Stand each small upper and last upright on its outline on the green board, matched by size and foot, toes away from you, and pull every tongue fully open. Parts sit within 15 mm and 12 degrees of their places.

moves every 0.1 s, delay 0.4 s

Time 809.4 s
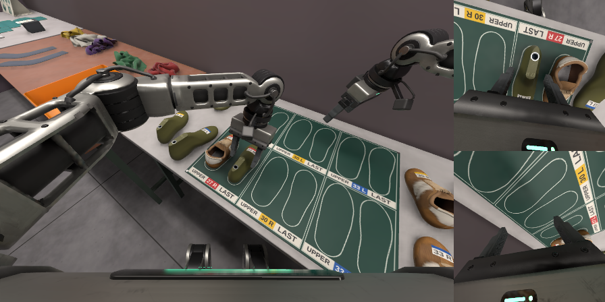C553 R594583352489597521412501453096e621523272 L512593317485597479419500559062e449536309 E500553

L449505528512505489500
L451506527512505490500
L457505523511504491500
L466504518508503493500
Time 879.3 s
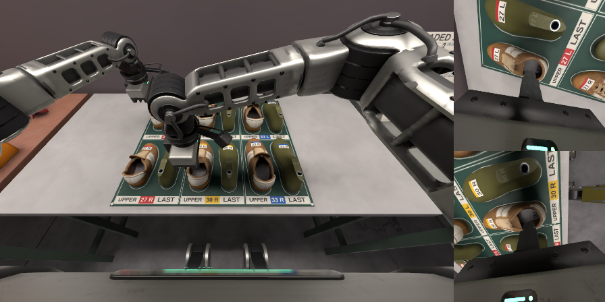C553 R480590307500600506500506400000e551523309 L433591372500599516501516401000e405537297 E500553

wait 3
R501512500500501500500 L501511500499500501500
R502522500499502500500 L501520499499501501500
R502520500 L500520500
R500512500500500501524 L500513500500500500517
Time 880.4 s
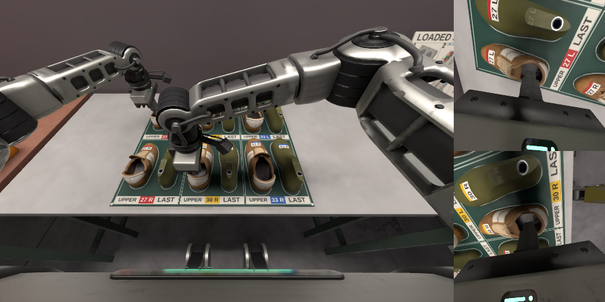C553 R481597307500600505498505400001e551528309 L433598373499599515500515401000e407540297 E500553

R500497502513500500500 L500497502511500500500
R500494505522500499520 L499495504519500500518
R500495505517501499500 L500495503514500499500
R500500505 L500501503503500499500
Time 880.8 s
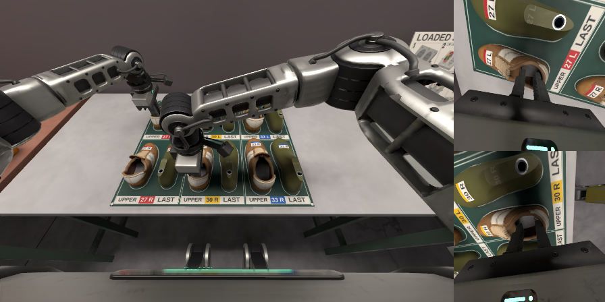C553 R481598307500600506498506400026e551528309 L433599373499599516500516401021e406541297 E500553

R500500506501500500500
R500500504500500500490 L501500503500500500490
R500500501501500500490 L500500501500500500490
R500500501501500500490 L500500501500500500490
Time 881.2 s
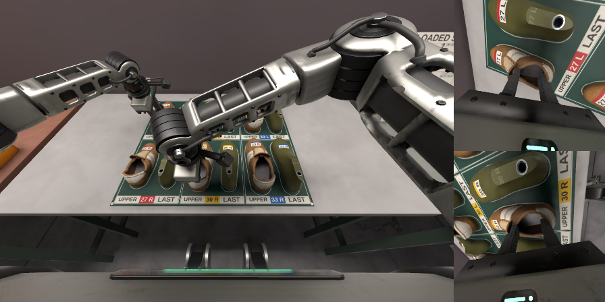C553 R481596308501596528498528404045e548523309 L433597374500594534500534406038e399541292 E500553

R500500500500500500465 L500500500500500500473
hold
hold
R500498500
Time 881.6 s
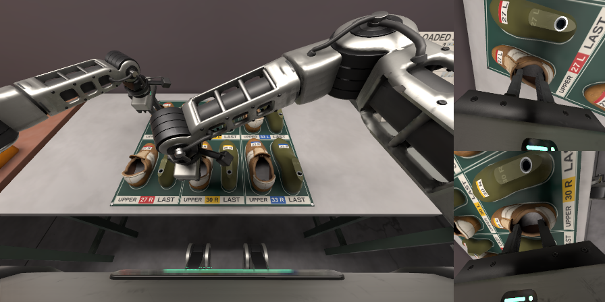C553 R481596309500596529498529404035e548523308 L433597374500594533500533406022e400541292 E500553

R500488500 L500497500
R501475500 L500493499
R506462500 L500487496
R513454500500500500540 L499483492
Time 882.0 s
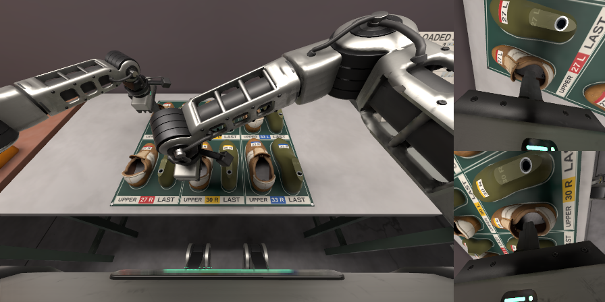C553 R481596309500596528498528404000e548523309 L433597374500594533500533406000e400541292 E500553

R529458500500500500540 L498478486
R546469500500500500540 L497476479500500500540
R558484500500500500540 L496476473500500500540
R563496500500500499540 L496477469500500500540
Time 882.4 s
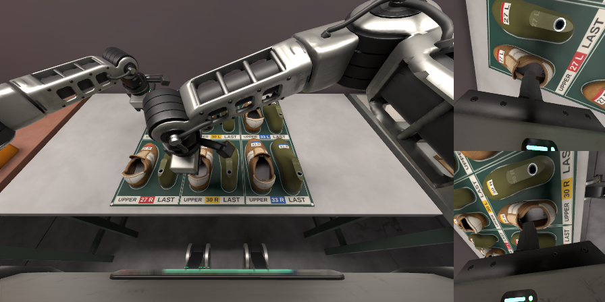C553 R482583309500596529498529404000e553514308 L433593373500594533500533406000e398539291 E500553

R565501500500500499531e566500480 L495478469500500500540
R566501500e568502471 L495479471500500500540
R566501499e567507462 L497482476499500500530
R565502500e564511454 L498486483
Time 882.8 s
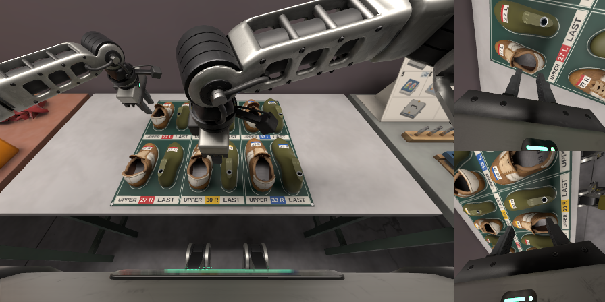C553 R504572309500596529498529404090e578510304 L432583363500594534500534406054e390535284 E500553

R565501500e559513445 L499490491
R565501500e552516438 L500493496
R563501500
R559501500
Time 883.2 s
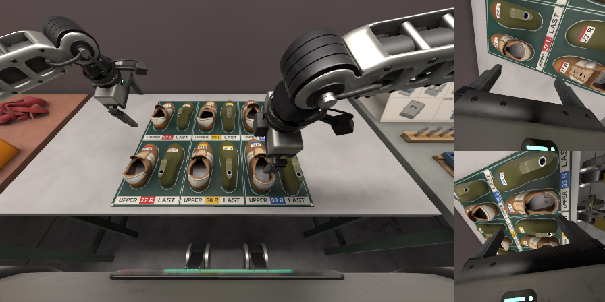C553 R532572309500596529498529404110e608513287 L430575351500594534500534406110e384532277 E500553

R548501500
R536500500
R521500500
R510500500
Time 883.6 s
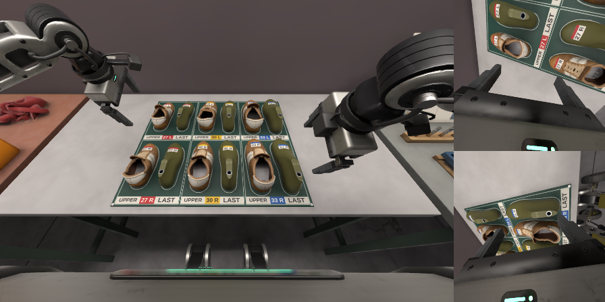C553 R560573309500596529498529404110e627521259 L430572349500594533500533406110e384532277 E500553

R504500501
L500500499
hold
hold
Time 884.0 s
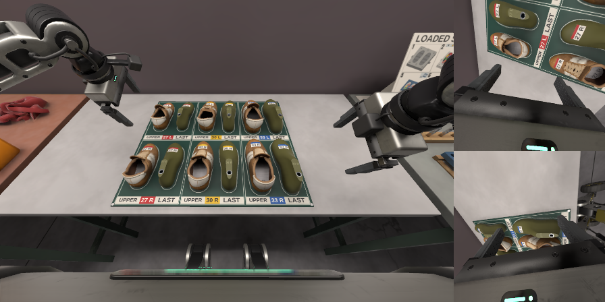C553 R574573309500596529498529404110e630525248 L430573349500594533500533406110e384532277 E500553

L504502502
L510504505498500500460
L523508510496500500460
L536511515494501500460
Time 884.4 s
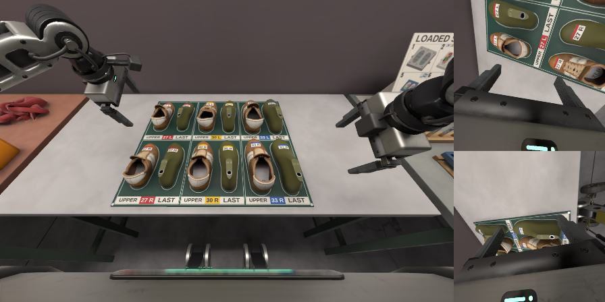C553 R574573309500596529498529404110e630525248 L430573349500594533500533406110e384532277 E500553

R500501500 L545514519492501500460
L549516521491500500460
L550517521491500500469
L550517521491501500500
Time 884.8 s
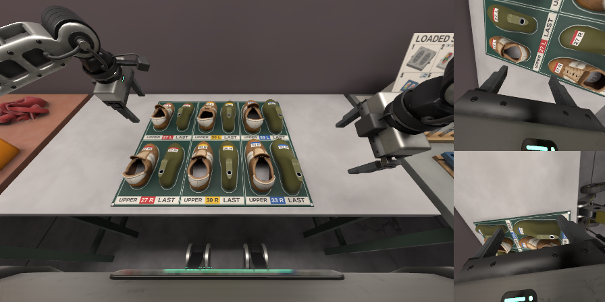C553 R574573309501596529498529404110e630525248 L437575352500596529500529404061e391533286 E500553

L549517520492501500500
L546516519493500500500
L537514515494500500500
L527511512496501499500
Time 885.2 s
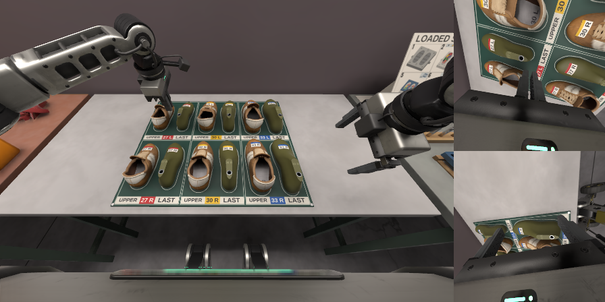C553 R574573309501596529498529404110e630525248 L459582362500599515499515401000e413535302 E500553

L516508508498501499500
L507505504499500500500
L502503502
hold
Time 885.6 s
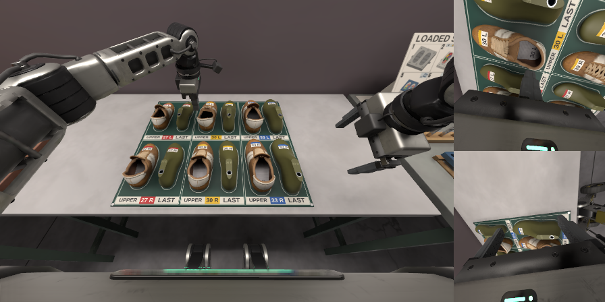C553 R574573309501596529498529404110e630525248 L478590369500600503498503400000e436536309 E500553

hold
hold
hold
L501510500500501500500
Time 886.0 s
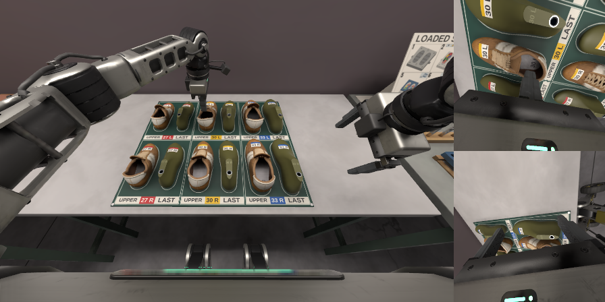C553 R574573309500596529498529404110e630525248 L480591370500600502498502400000e441537309 E500553

L502520500
L502520501500501500500
L501513500500501500525
L500506500
hold
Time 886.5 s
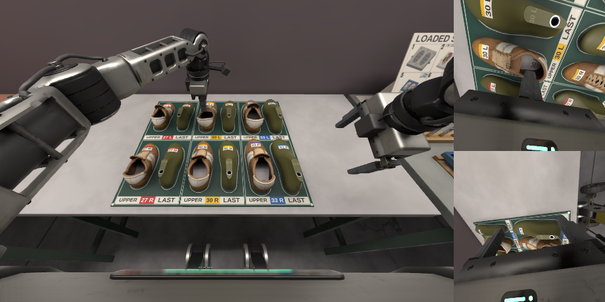C553 R574573309500596529498529404110e630525248 L480594370500600502497502400000e441539309 E500553

L500500500
L501499500502500500503
L500497502510499500500
L499496505519500499500
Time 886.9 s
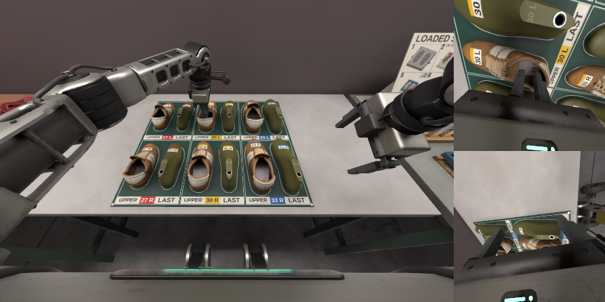C553 R574573309500596529498529404110e630525248 L481599371500600502496502400025e442540309 E500553

L499495504519500499519
L501497503510500499500
L501502502501500500500
hold
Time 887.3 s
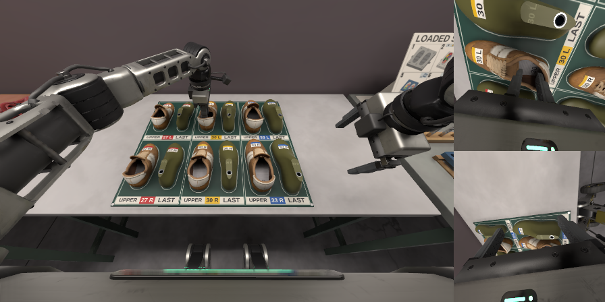C553 R574573309500596529498529404110e630525248 L481598371500599513497513401028e433541308 E500553

L500499500499500500460
L500499500500500500460
L500500500500500500471
R500500500
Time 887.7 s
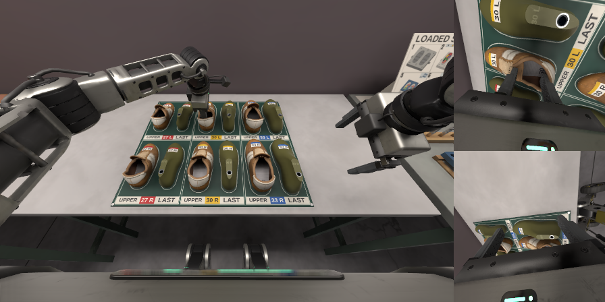C553 R574573309500596529498529404110e630525248 L481597373501596526497526404047e430541307 E500553

L500497500
L500492500
L498486499
L494479497
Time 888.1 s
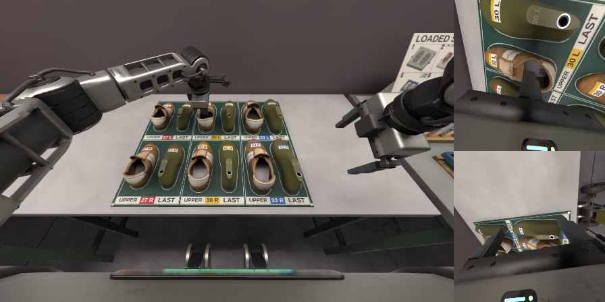C553 R574573309500596529498529404110e630525248 L481597373501597526497526403000e430541307 E500553

L485473493500500500540
L471469487500500500540
L459469481500500500540
L452471477500500500540
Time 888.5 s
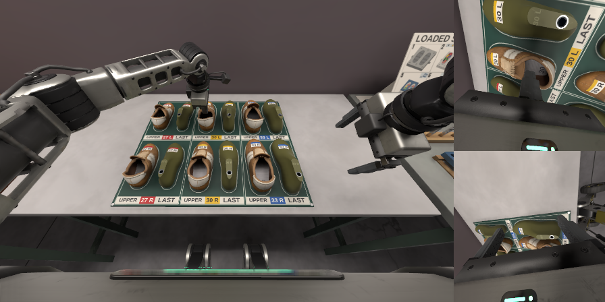C553 R574573309500596529498529404110e630525248 L480593372501597526497526403000e428538307 E500553

L449476475499500500540
L448483475499500500530
L450490475
L451496476
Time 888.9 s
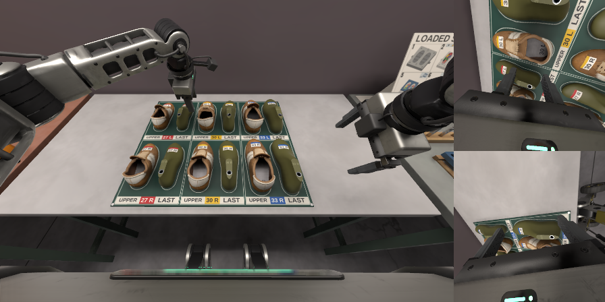C553 R574573309500596529498529404110e630525248 L466579366501596527497527404068e410533301 E500553

L457499479
L466501484
L477501489
L487500494
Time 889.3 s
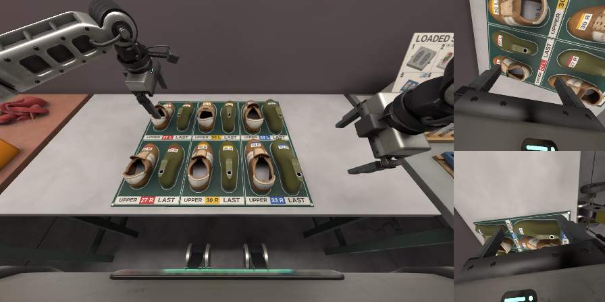C553 R574573309500596529498529404110e630525248 L444573355501596527497527404110e392531287 E500553

L495500497
L498500499
hold
hold
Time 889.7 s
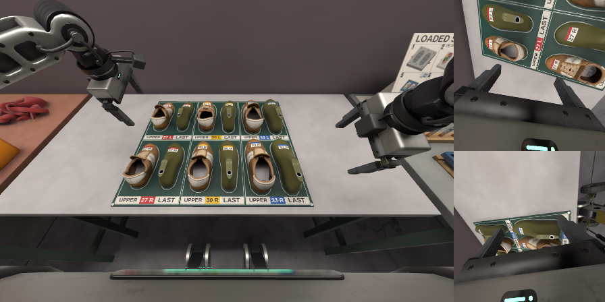C553 R574573309500596529498529404110e630525248 L430573348501597526497526404110e385531278 E500553

hold
L505502502
L511504505499499500460
L524508511496498500460
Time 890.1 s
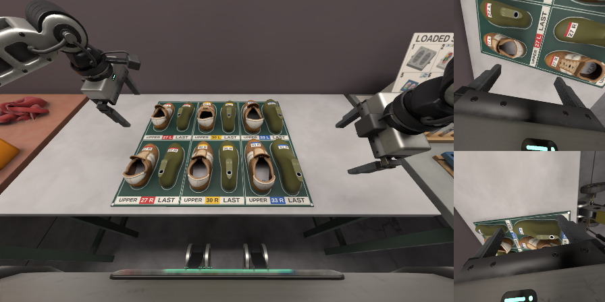C553 R574573309500596529498529404110e630525248 L429573348501597526497526404110e385531278 E500553

L536511517495498500460
L545514521494497500460
L550516522493496500460
L552517523493496500470
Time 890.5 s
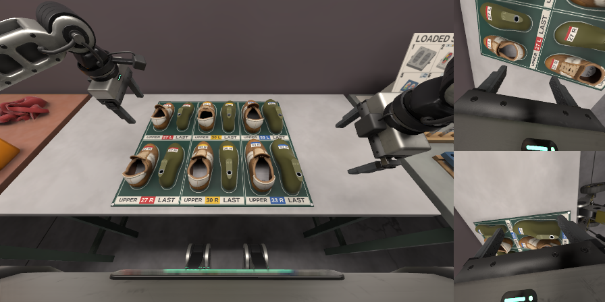C553 R574573309501596529498529404110e630525248 L435574351501597523498523403070e389532283 E500553

L551517523494497500500
L549517522494497500500
L546516520494497500500
L538514517496498500500
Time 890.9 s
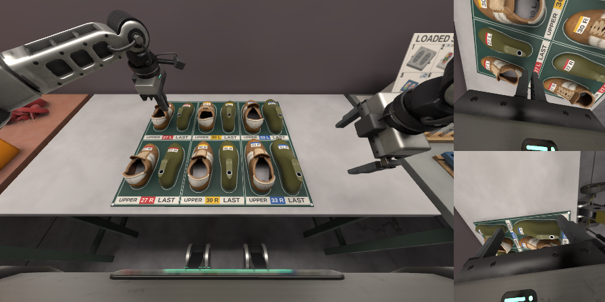C553 R574573309501596529498529404110e630525248 L456581360500599513503513401000e409534300 E500553

L528512513497498499500
L516509508
L508506504
L502503502500500500500
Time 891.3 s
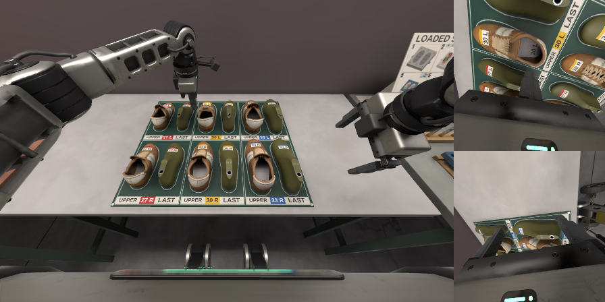C553 R574573309501596529498529404110e630525248 L476588369499600503507504400000e434535308 E500553

hold
hold
hold
hold
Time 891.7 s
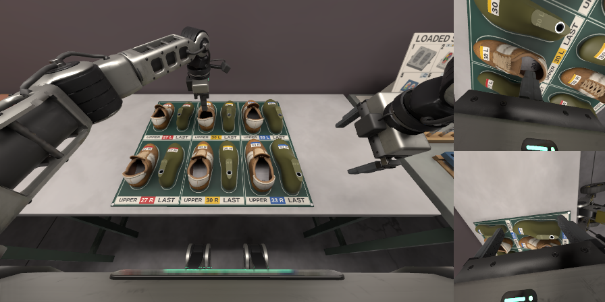C553 R574573309500596529498529404110e630525248 L481591371500600502509502400000e442536309 E500553

hold
L499511499
L499521499
L499520499
L500513500501500500528
L500506500
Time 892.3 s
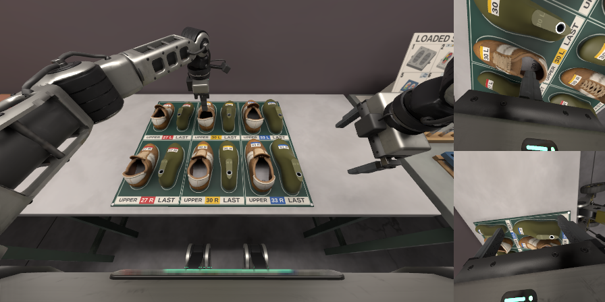C553 R574573309500596529498529404110e630525248 L481593371500600502509502400000e442537309 E500553

hold
hold
hold
hold
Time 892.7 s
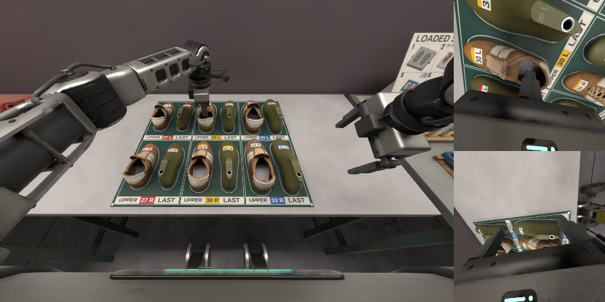C553 R574573309500596529498529404110e630525248 L481599371500600502509502400022e442540309 E500553

L499498503510500502506
L499496505520499503500
L499495504518500501519
L500496504509503500500
L500498503502504500500
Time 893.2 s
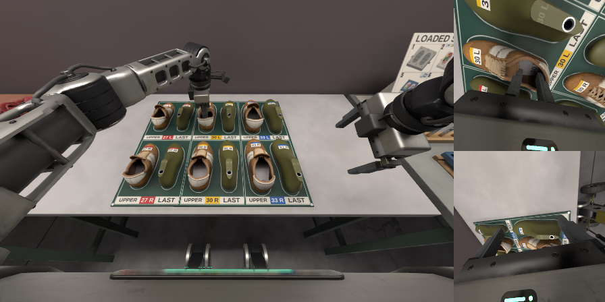C553 R574573309500596529498529404110e630525248 L481599371499600509509509401028e438540308 E500553

L500500500500504500500
L501501499500503500460
L500500499500502500460
L500500500500500500462
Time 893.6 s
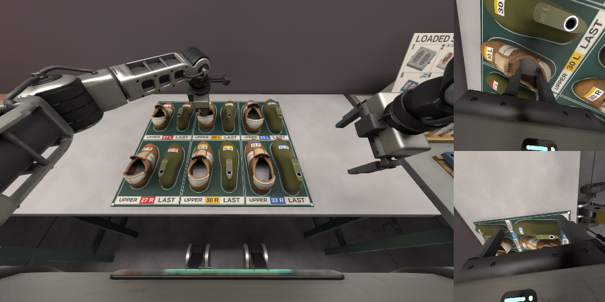C553 R574573309500596529498529404110e630525248 L480597373498597526506526404047e431540307 E500553

L500500500
hold
hold
L500497500
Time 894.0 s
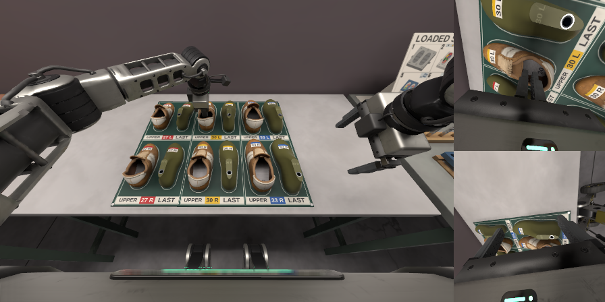C553 R574573309500596529498529404110e630525248 L480597372499597526503526403000e430540307 E500553

L500493500
L498486499
L494478497
L484472492500500500540
L469469486499500500540
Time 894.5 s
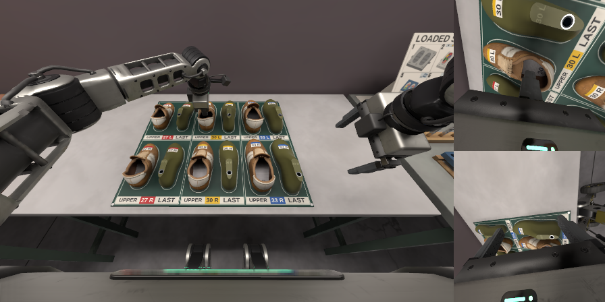C553 R574573309500596529498529404110e630525248 L480596372499597526503526403000e430539307 E500553

L458469480499500500540
L452471477500500500540
L450477475500500500540
L449483475499500500531
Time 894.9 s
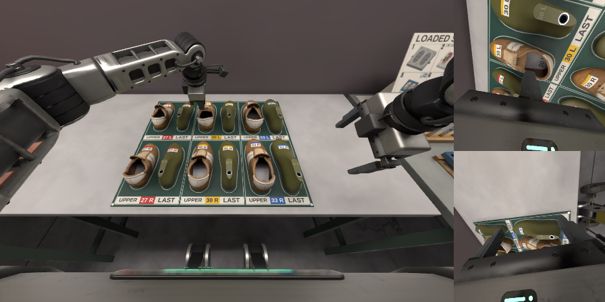C553 R574573309500596529498529404110e630525248 L475586370499597526503526403025e421534305 E500553

L450491475
L452497476
L458500480
L467501484
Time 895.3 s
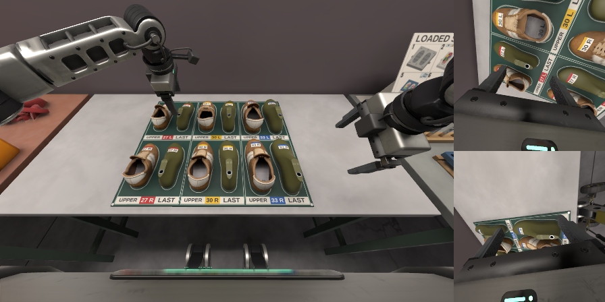C553 R574573309500596529498529404110e630525248 L454574360499597526503526404105e400530294 E500553

L478500489
L488500494
L495500498
L498500500500500500500
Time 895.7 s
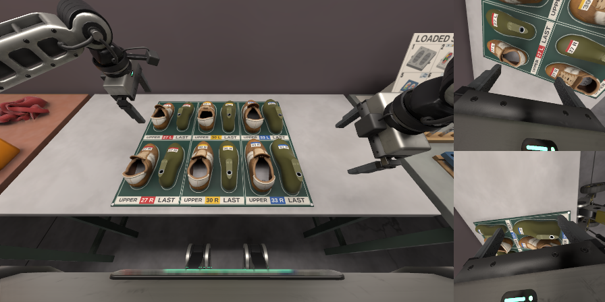C553 R574573309500596529498529404110e630525248 L434573350499597526503526403110e387530281 E500553

hold
hold
hold
L505502502499500500500
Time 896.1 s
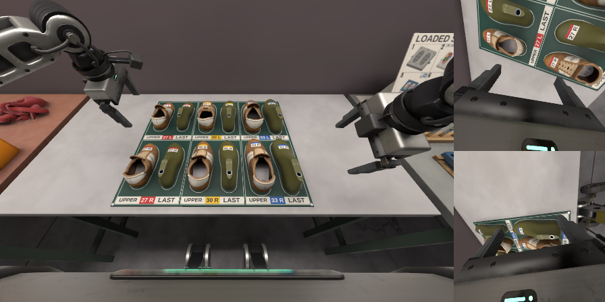C553 R574573309500596529498529404110e630525248 L429573348499597525503525403110e385530278 E500553

L511505505499500500460
L524508510497499500460
L536511516495499500460e528501532
L546514521494499500460e537501537
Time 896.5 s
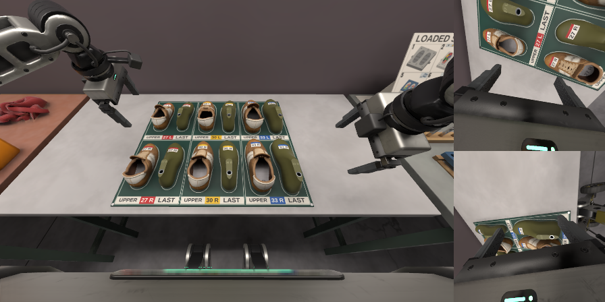C553 R574573309500596529498529404110e630525248 L431573348499597525503525403110e385530279 E500553

L550516523494498500460e545504538
L551517523493498499460e551505536
L551517523493499499460
L549517522494499499470
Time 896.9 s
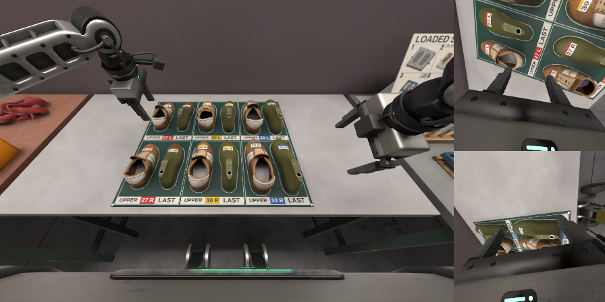C553 R574573309501596529498529404110e630525248 L445578355499598518505518402070e397531292 E500553

L546516520495498500500
L538514517496498500500
L528512513497499499500
L516509508
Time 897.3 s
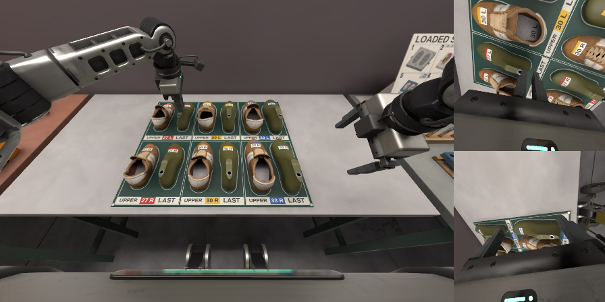C553 R574573309501596529498529404110e630525248 L467586365499600507507507401000e421534305 E500553

L508505504500500500500
hold
hold
hold
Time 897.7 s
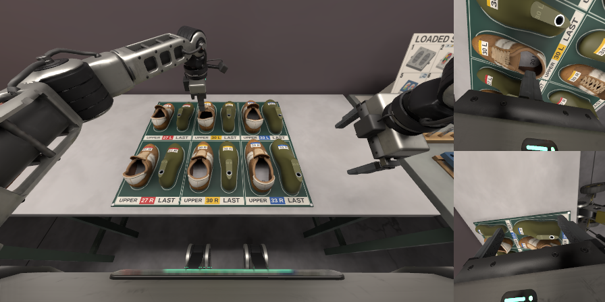C553 R574573309500596529498529404110e630525248 L480591370500600502509502400000e440535309 E500553

hold
L500512502505501500500
L499522503508501500500
L498521502506501500500
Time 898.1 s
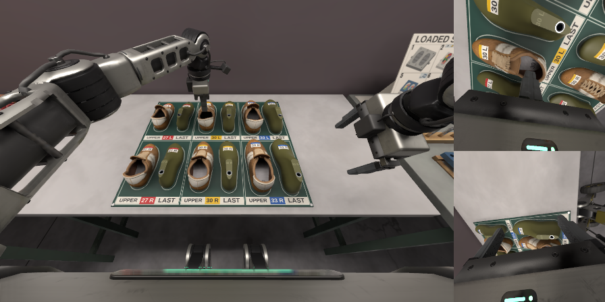C553 R574573309500596529498529404110e630525248 L481592371499600502509502400000e441535309 E500553

L500513501502500500536
L501506499500500500500
hold
hold
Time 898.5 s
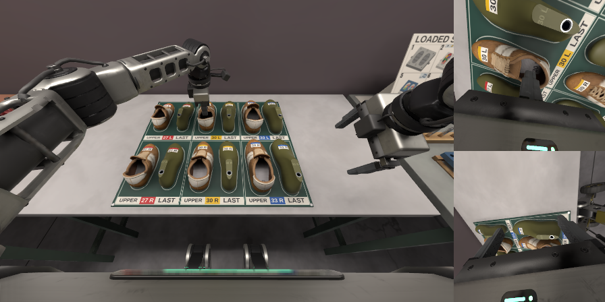C553 R574573309500596529498529404110e630525248 L481598372500599510508510401000e438539308 E500553

hold
hold
L499498501506501501506
L499496501512502502512
L499495500511502501500
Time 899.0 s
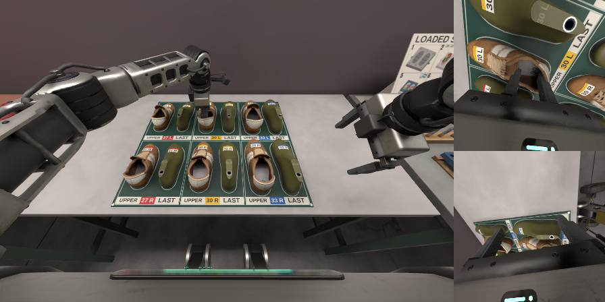C553 R574573309500596529498529404110e630525248 L481600371500599510508510401035e438540308 E500553

L499499497506502501500
hold
L500500500501500500500
hold
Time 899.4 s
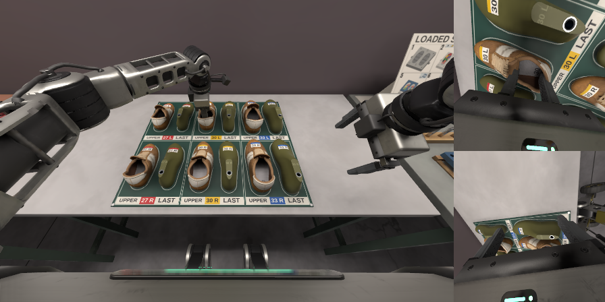C553 R574573309500596529498529404110e630525248 L481598372499598522506522403046e431539308 E500553

hold
L500500500500502500507
hold
hold
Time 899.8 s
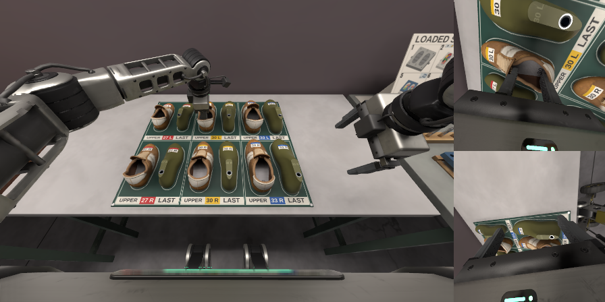C553 R574573309500596529498529404110e630525248 L480598371499597526505526404046e430539307 E500553

hold
hold
hold
hold
